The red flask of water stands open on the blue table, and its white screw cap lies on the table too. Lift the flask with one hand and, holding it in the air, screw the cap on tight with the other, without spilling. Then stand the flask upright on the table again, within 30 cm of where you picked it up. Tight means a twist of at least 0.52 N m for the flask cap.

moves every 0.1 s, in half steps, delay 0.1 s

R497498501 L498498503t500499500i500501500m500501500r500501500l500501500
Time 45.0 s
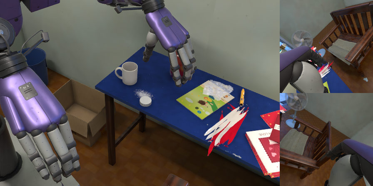C542 R443695400500600500566500425168t526482716i537682718m507683719r478684713l451681680e329628345 L529717520500600501433500574168t526518716i537318718m507317719r478316713l451319680e474699649

L503498514t500491501i500509501m500509500r500509500l500507504
L511498532500498500500t500488501i500514501m500512500r500512500l500508504
L519500556t500485501i500513500m500512500r500512500
L529500579500496500500t500493500i500510500m500512500r500512500l500507503
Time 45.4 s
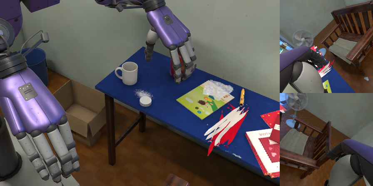C542 R442695400500600500566500425168t526481716i537682718m507683719r478684713l451681680e329628345 L531717524500600500433500574152t527507717i537331720m507327719r478327713l452329685e472701650

L534502589500494500500t500495500i500505500m500505500r500505500l500504502
L535504592502494501500t500497500m500505500r500504500
L535506592503494502500t500493501i500503500m500501500
L536506590506494501500t499499500i501500500
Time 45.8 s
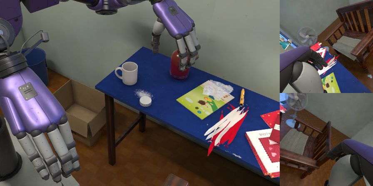C542 R442695400500600500566500425168t526481716i537682718m507683719r478684713l451681680e329628345 L538718543501600498430502572136t527500718i537337719m507336719r478335713l452336688e459712653

L538510591506492501500i500499500m500501500
L538512591506492501500i500499500
L536514590504492500500
L536518590504492500500
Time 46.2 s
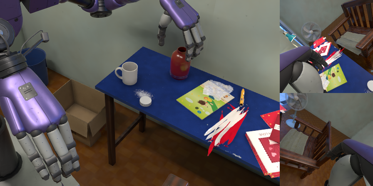C542 R442695400500600500566500425168t526481716i537682718m507683719r478684713l451681680e329628345 L547720563500600498427501568135t526499718i537338719m507337719r478336713l452335688e451717654

L534524589504490500500e492490514
L534530589506490499500
L529532579506492499500
L524534564
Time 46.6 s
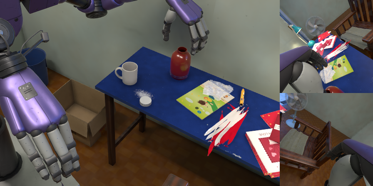C542 R442694400500600500566500425168t526482716i537682718m507683719r478684713l451681680e329628345 L554726582500600498423501564135t526499718i537338719m507337719r478336713l452335688e444719657

L518530547
L512524533504498498500
L506514520
hold
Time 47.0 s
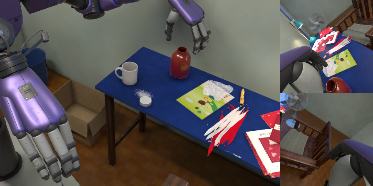C542 R442695400500600500566500425168t526482716i537682718m507683719r478684713l451681680e329628345 L558732591499600499422500563135t526499718i537338719m507337719r478336713l452335688e440721657

hold
hold
hold
hold
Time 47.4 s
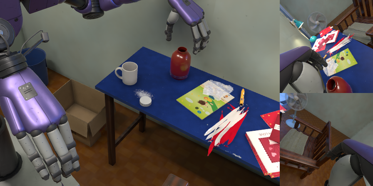C542 R442695400500600500566500425168t526482716i537682718m507683719r478684713l451681680e329628345 L558733591500600500422500562135t526499718i537338719m507337719r478336713l452335688e439721657

L498498503
hold
hold
hold
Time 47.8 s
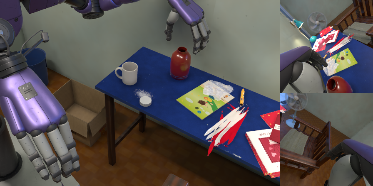C542 R442695400500600500566500425168t526481716i537682718m507683719r478684713l451681680e329628345 L558733592500600500422500562135t526499718i537338719m507337719r478336713l452335688e439721657

L498510503
L499524506
L500542507
L501554506t500496500i500504500m500504500r500504500l500504502
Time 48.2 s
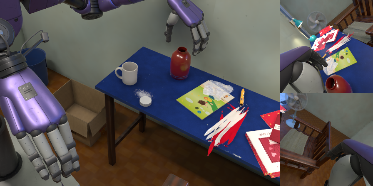C542 R442695400500600500566500425168t526481716i537682718m507683719r478684713l451681680e329628345 L558736592500600500422500562135t526499718i537338719m507337719r478336713l452335688e438722657

L498560503t500495500i500505500m500505500r500505500
L497558501t500495500i500505500m500505500r500505500
L497550501t500495500i500505500m500505500r500505500l500504501
L497542501t500495500i500504500m500505500r500505500
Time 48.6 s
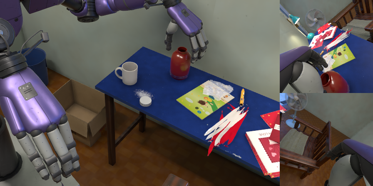C542 R442694400500600500566500425168t526481716i537682718m507683719r478684713l451681680e329628345 L558749593500600500422499562124t526494718i537343719m507343719r478341713l452340690e433725656

L499530502i500502500m500501500
L497520501t501488500i500506500m500503500
L497510501t500497500i500502500m500501500
Lt500502500i500499500
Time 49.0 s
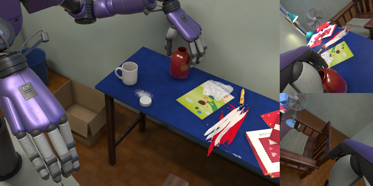C542 R442694400500600500566500425168t526482716i537682718m507683719r478684713l451681680e329628345 L558756593500600500422500562110t526484718i537349719m507347719r478346713l452343690e430728655

hold
Li500499500
Lt500496500i500504500m500504500r500504500l500507501
Li500505500m500505500r500505500
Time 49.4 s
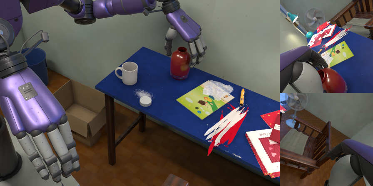C542 R442695400500600500566500425168t526482716i537682718m507683719r478684713l451681680e329628345 L558756593500600500422500562115t526489718i537347719m507347719r478346713l452344690e429728655

Lt500495500i500505500m500505500r500505500l499506500
Lt500496500i500505500m500505500r500505500l499504500
Lt500496500i500505500m500505500r500505500l500504500
Lt500496500i500505500m500505500r500505500l500505500
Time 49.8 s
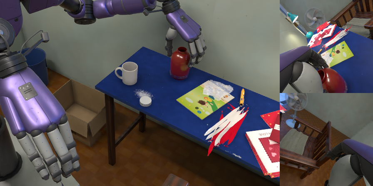C542 R442695400500600500566500425168t526481716i537682718m507683719r478684713l451681680e329628345 L558756593500600500422500562102t526483718i537354719m507354719r479353713l452353691e429728655

Lt500496500i500505500m500505500r500505500l500505500
Lt500496500i500505500m499500500r500505500l500504500
Lt500499500i500501500m499500500r500505500
Lt501486499i500506499m500504499
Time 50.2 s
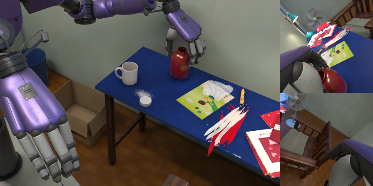C542 R442695400500600500566500425168t526482716i537682718m507683719r478684713l451681680e329628345 L558756593500600500422500562096t526480718i537358720m507357719r479359713l452359691e430728655

Lt502472497i500513499m501508499
Lt502462494i499519498m501511498
Lt502464495i499519498
Lt502463494i499523498m500514498r500504500l500503500
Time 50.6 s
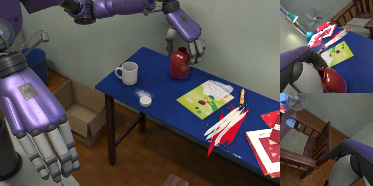C542 R442694400500600500566500425168t526481716i537682718m507683719r478684713l451681680e329628345 L558756593500600500422500562092t527476717i537358719m507357719r479362713l452359691e429728655

hold
hold
Lt501463494i499522497
hold
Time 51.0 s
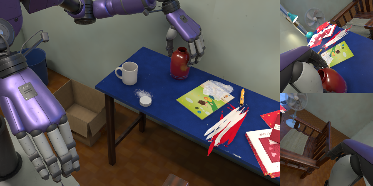C542 R442694400500600500566500425168t526481716i537682718m507683719r478684713l451681680e329628345 L558756593500600500422500562092t527477718i537359720m507358719r479365713l452362691e429728655

hold
hold
L499498502
L499490502
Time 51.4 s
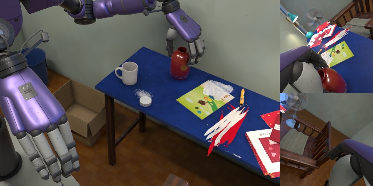C542 R442695400500600500566500425168t526481716i537682718m507683719r478684713l451681680e329628345 L558756593500600500422500562092t526477718i537359719m507358719r479365713l452362691e429728655

L499480502
L500466500
L498456499
L497456501
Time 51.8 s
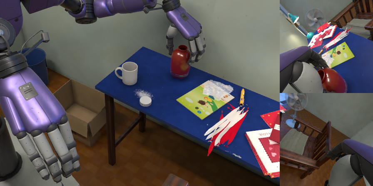C542 R443694400500600500566500425168t526481716i537682718m507683719r478684713l451681680e329628345 L558752593500600500422500562092t526477718i537359719m507358720r479365713l452362691e430727655

L499468502
L499482502
hold
hold
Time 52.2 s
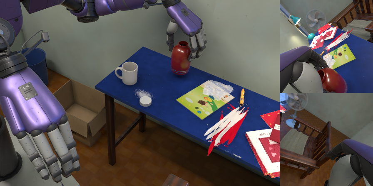C542 R443695400500600500566500425168t526482716i537682718m507683719r478684713l451681680e329628345 L558747593500600500422500562092t526477718i537359719m507358720r479365713l452362691e433726656

hold
R505508515503500495500t500504501i500496501m500496500r500496500l500497502 L495488490500494500500
R514518530509500489500t500511501i500488501m500488500r500488500l500491505 L490484478500488500500
R525532543514502481500t500512501i500486501m500488500r500488500 L485478463500484500500
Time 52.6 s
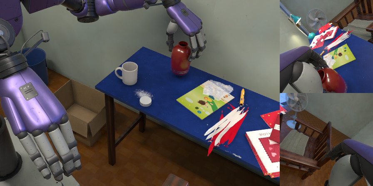C542 R444696403502600502566500425168t526484717i537679719m507680719r478681713l451679681e329629345 L558746591500600500420500560092t526477718i537359719m507358720r479365713l452362691e433726656

R531538552519502477500t500513500i500489500m500488500r500488500l501493504 L481474451500478500500
R533542558520500475500t500512500i500489500m500488500r500488500l501492504e494578494 L476470436500472500500
R534542556521500473500t500503501i500499500m500499500r500494500l500494503e490580494 L471470421501470498500
R534542556521502473500t500515501i500492500m500496500r500495500l500494502e489588495 L469468413501470498500
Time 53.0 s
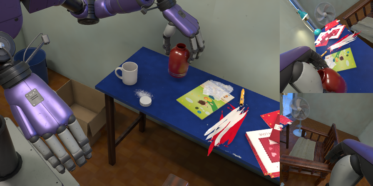C542 R452704414518597515566499425134t526502718i537661720m507663719r478663713l452667687e330641345 L554742579500600500409500542092t526477718i537359719m507358720r479365713l452362691e434727653

R532542555523502474500t500502500i500501500m500499500r500497500e486594496 L467472412500470500500
R533538553524502472500t500514500i500493500m500494500e480592497 L469474413497472501500
R532538550522502471500t500496499i500500499m500497500 L468478415496476502500
R531536549522502471500t500506500i500496500m500497500 L469476413498478503500
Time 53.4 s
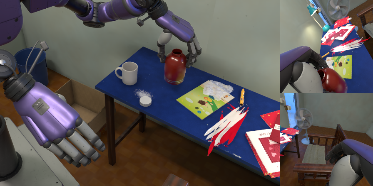C542 R461712426536589529565499424121t526512718i537657720m507661719r478660713l453656691e329657345 L547738560501600501402501518092t526477718i537359719m507358720r479365713l452362691e444728648

R531538549521502473500t500493499i500502500 L469480413498478503500
R531536545521502473500e477598514 L471482414498478503500
R529534544523502474500e475596518 L470484416498480503500e604470437
R527530540520502475500e476594520 L473482422498482503500e605444454
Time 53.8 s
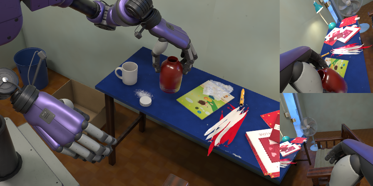C542 R470719437551575541564498423126t526506718i537658720m507659719r478660713l453656691e327677348 L541734541501600501400501497092t526477718i537359719m507358720r479365713l452362691e461726638

R523528535518502478500e476588523 L474484428496486502500e604424468
R521520531517502480500e478578524 L478488440495488504500e597416473
R513516524512502484500 L482492456496494507500e578422480
R508510517509502489500 L488490469496496507500e561432486
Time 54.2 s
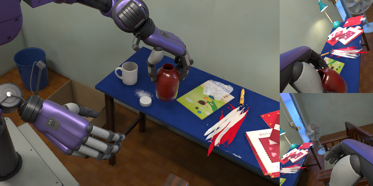C542 R476724445561561550564499423127t526505717i537659720m507659719r478660713l453656691e323693353 L536733526503600502402503483092t526477718i537359719m507358720r479365713l452362691e481711632

R508508514508502491500 L490490475494498506500e552436485
R509508512508502491500 L490492475495496504500e548438483
R508512514507502493500 L489492472495496504500e546442474
R509508512507502493500 L491490473495496504500e545446469
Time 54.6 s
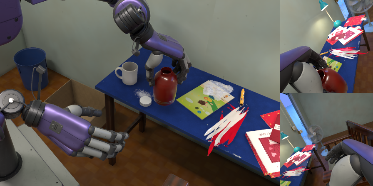C542 R479726448565555552563499422127t526505717i537659720m507659719r478660713l453656691e321702356 L533733520502600502402502478092t526477718i537359719m507358720r479365713l452362691e493695630

R506506513507502493500 L490492478497496505500e540458466
R506504509505502491500 L491492480497496505500e533464469
R505504510504502493500 L491490480e529466468
R503506511504500493500 L493490481496498502500e527470467
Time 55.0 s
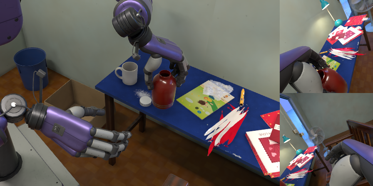C542 R481727450569549554562499422127t526505717i537659720m507659719r478660713l453656691e320708359 L532732514501600501404501474092t526477718i537359719m507358720r479365713l452362691e501683626

R505506510506500494500 L491492480498496503500e529474464
R506504509506502494500 L492492479498496503500e529474461
R506504509506502494500 L492492479498496503500e527476460
R504504512504502493500 L493492481498496503500e524480461
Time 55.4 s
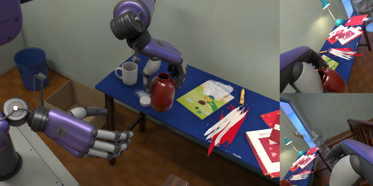C542 R483728452571544556562499422127t526505717i537659720m507659719r478660713l453656691e318713362 L530732510501600501405501470092t526477718i537359719m507358720r479365713l452362691e506675621

R504506512504500493500 L491492480499496502500e524480456
R505506510504500493500 L490492478499496502500e526476455
R505506510507502493500 L490490478499496502500e524474456
R505504510507502493500 L490490478499496502500e523476451
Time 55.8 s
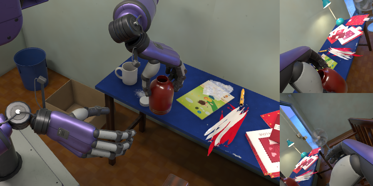C542 R485729454572538557562499422127t526505717i537659720m507659719r478660713l453656691e317718365 L529732505501600501406501466092t526477718i537359719m507358720r479365713l452362691e510668615

R505504510506502494500 L489492479499496502500e521476450
R506504509506502494500 L490492478499496502500e520480449
R505504510507502493500 L490492478499496502500e519482450
R505506510505502491500 L489492477499494502500e519480446
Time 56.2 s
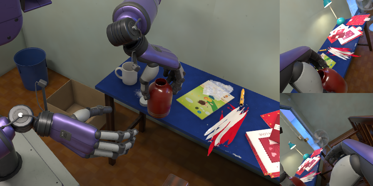C542 R487730456574532559562500422127t526505717i537659720m507659719r478660713l453656691e316723370 L527731500500600500407500463092t526477718i537359719m507358720r479365713l452362691e514661608

R511508516509502489500 L488492469500494500500e521474435
R518510520511502486500 L485490460500492500500e523468420
R519516523512502484500 L482490456500490500500e523466418
R525516527509504489500 L482490456500490500500e519466415
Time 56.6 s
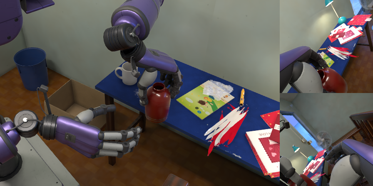C542 R491732460577522561562499422127t526505717i537659720m507659719r478660713l453656691e314732377 L524731492500600500410500457092t526477718i537359719m507358720r479365713l452362691e518655597

R533512534505504496500 L483490459500492500500e515474422
R531508533 L487492468501494503500e510480434
R524504522 L490494478501496503500e507486450
R510502511 L494492487e504494470
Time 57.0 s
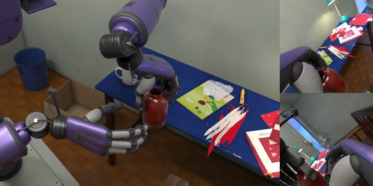C542 R498735466578517561562500421127t526505717i537659720m507659719r478660713l453656691e317738388 L522731484500600501413501450092t526477718i537359719m507358720r479365713l452362691e521648584

Le503498480
hold
hold
R501496503
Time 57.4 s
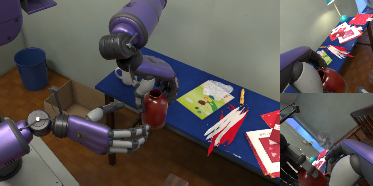C542 R498735466578517560561500421127t526505717i537659720m507659719r478660713l453656691e318739390 L521731483500600501413500450092t526477718i537359719m507358720r479365713l452362691e521647581

hold
L496494502
R497498501 L494494501
hold
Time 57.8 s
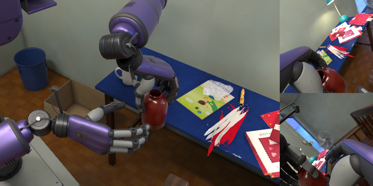C542 R499735467578518560561500421127t526505717i537659720m507659719r478660713l453656691e319739390 L521731483500600500413500451092t526477718i537359719m507358720r479365713l452362691e521647582

hold
hold
R505500510 L499494502
R516502519
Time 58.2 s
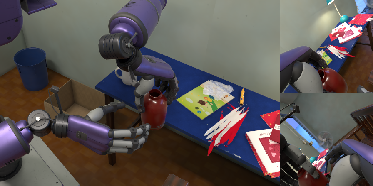C542 R499735467578518560561500421127t526505717i537659720m507659719r478660713l453656691e319739390 L521731483500600500413500451092t526477718i537359719m507358720r479365713l452362691e521647581

R527504528e531494526
R533504534e538492533
R537506535e542492535
R537508535e550482526
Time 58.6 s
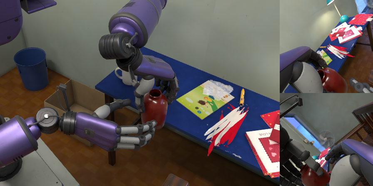C542 R505736473578517561562500421127t526505717i537659720m507659719r478660713l453656691e324738395 L521731483500600500413500451092t526477718i537359719m507358720r479365713l452362691e521647581

R540508534e553472516
R538506533t500506500i500497500m500496500r500496500l499500500e550476521
R532506529i500496500m500495500r500495500e540484527
R525504525t500505500i500496500m500495500r500495500e531488526
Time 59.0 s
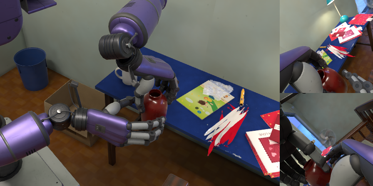C542 R515738480578516561562500421122t527508717i537657720m507657719r478658713l453654692e333735401 L521731483500600500413500451092t526477718i537359719m507358720r479365713l452362691e521647581

R519502519i500496500m500497500r500497500e525490520 Lm501514497
R512502515t500506500i500498500m500499500r500498500
Rt500501500i500498500m500499500
hold
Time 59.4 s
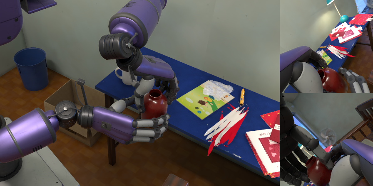C542 R519739483578517560561500421113t527514717i537653720m507653719r478654713l453652692e338734406 L521731483500600500413500451092t526477718i537359719m507358720r479365713l452362691e521647581

R497498501
R499498502t500505500i500497500m500496500r500496500l499501499
Ri500496500m500495500r500495500l499500499
Rt500506500i500496500m500495500r500495500l498502499
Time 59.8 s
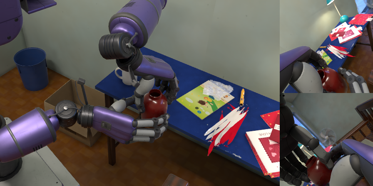C542 R519739483578517560561500421109t527515717i536650720m507650719r478651713l454649693e338734406 L521731483500600500413500451092t526477718i537359719m507358720r479365713l452362691e521647581

Rt500505500i500496500m500495500r500495500l498505498
Rt500505500i500495500m500495500r500495500l498506497
Rt500499500i500495500m500499500r500495500
Rt499500500i501500500r500495500l499508498
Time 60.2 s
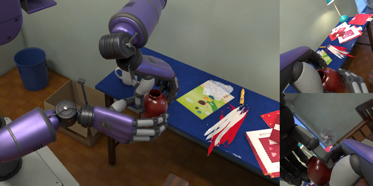C542 R519739483578518560561500421100t527519717i536645720m507646719r478645713l452650692e338734406 L521731483500600500413500451092t526477718i537359719m507358720r479365713l452362691e521647582

Rt500514499i500495499m500496499l500501500
Rt501529497i500488499m500492499l500499500
Rt502539495i499482499m500489499r500495499l500501500
Ri499482499l499507498
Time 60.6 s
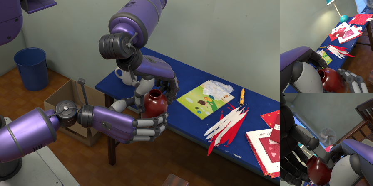C542 R519739483578518560561500421097t527521717i537644719m507645719r478642713l453648693e338734406 L521731483500600500413500451092t526477718i537359719m507358720r479365713l452362691e521647582

Rt502538494i499479498m500487498
hold
Rr500495500
hold
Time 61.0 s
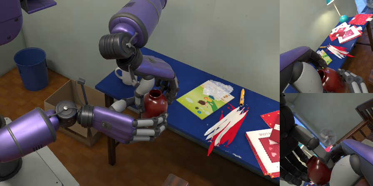C542 R519739483578517560561500421096t527522717i536644719m507645719r478641712l453651692e338734406 L521731483500600500413500451092t526477718i537359719m507358720r479365713l452362691e521647581

hold
hold
hold
hold
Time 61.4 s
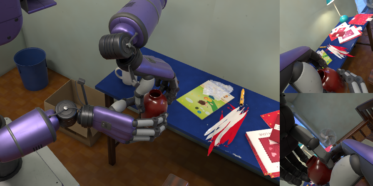C542 R519739483578518560561500421096t527522717i536644719m507645719r478641713l453651692e338734406 L521731483500600500413500451092t526477718i537359719m507358720r479365713l452362691e521647581

hold
L496498502t501481498i499511499m501507499
Lt499500500i500501500m500501500
Lt500501500i500499500m500499500r500498500l500498500
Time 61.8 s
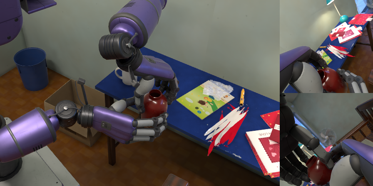C542 R519739483578518560561500421096t527522717i536644719m507645719r478641713l453651692e338734406 L521731483500600500413500451093t526477718i537359720m508357720r479365713l452362691e521647581

Rt501539494r501494499 Lt500502500i500497500m500497500r500497500l500497500
Lt500503500i500496500m500496500r500495500l500495500
Lt500508500i500492500m500493500r500488500l500488500
Lt500512500i500490500m500490500r500483500l501487500
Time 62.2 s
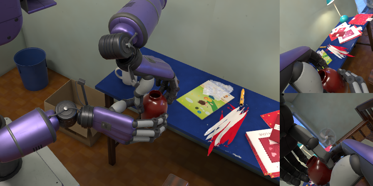C542 R519740483578518560561500421096t526522717i536644719m506645719r478642713l453651692e338734406 L521731483500600500413500451101t526481718i537355720m507353720r479361713l452357691e521647581

Lt500508500m500494500
hold
Ll500499500
Ll499498500
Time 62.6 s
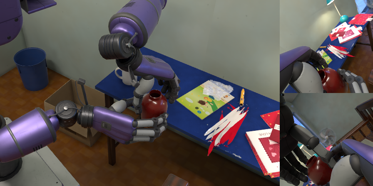C542 R519740483578518560561500421096t526522717i536644719m506645719r478642713l453651692e338734407 L521731483500600500413500451118t526491718i537346720m507346720r479346713l453345691e521647581

Ll499497499
hold
hold
L499484502
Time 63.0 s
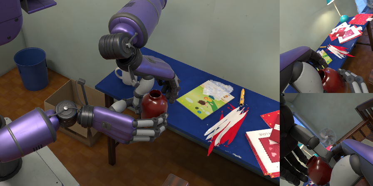C542 R519740483578518560561500421096t526522718i536644719m506645719r478642713l453651692e338734407 L521731483500600500413500451118t526491718i537346720m507346720r479346713l453347692e521647581

L499464502e502476485
L498438503500502500500e502452489
L500414507500506500500e499438497
L504410512500514500500e496446514
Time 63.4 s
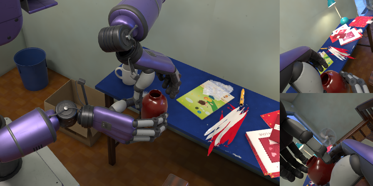C542 R519739483578517560561500421096t526522717i536644719m506645719r478642713l453651692e338734407 L521722483500600500412500452118t526491718i537346720m507346720r479346713l453347692e521641582

L508422517502526501500e493464534
L510438525502534501500e489472552
L512454533500536500500e483470569
L514466542498536499500t500492500i499508500m500508500r500508500l499504499
